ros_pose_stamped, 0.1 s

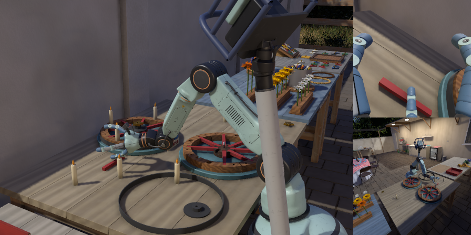R 669 23 104, 92 33 -19, 31 -94 -11, 137, tips 0 -76 147, 65 38 147, -69 38 146. Base. Camera -299 1152 753, 46 -82 -34, -87 -49 1
pose: {position: {x: 0.6688, y: 0.0232, z: 0.1041}, orientation: {x: -0.767, y: -0.087, z: -0.620, w: 0.145}}
gripper: {position: 0.1367}
thumb: {thumb_x: 0.0000, thumb_y: -0.0755, thumb_z: 0.1472}
index: {index_x: 0.0648, index_y: 0.0375, index_z: 0.1469}
middle: {middle_x: -0.0690, middle_y: 0.0377, middle_z: 0.1458}
base: {forward: 0.0000, left: 0.0000, turn_left: 0.000}

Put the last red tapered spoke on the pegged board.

pose: {position: {x: 0.6687, y: 0.0165, z: 0.1038}, orientation: {x: -0.811, y: -0.169, z: -0.555, w: 0.084}}
gripper: {position: 0.1169}
thumb: {thumb_x: 0.0000, thumb_y: -0.0665, thumb_z: 0.1472}
index: {index_x: 0.0548, index_y: 0.0315, index_z: 0.1469}
middle: {middle_x: -0.0560, middle_y: 0.0327, middle_z: 0.1468}
base: {forward: 0.0000, left: -0.0001, turn_left: 0.000}
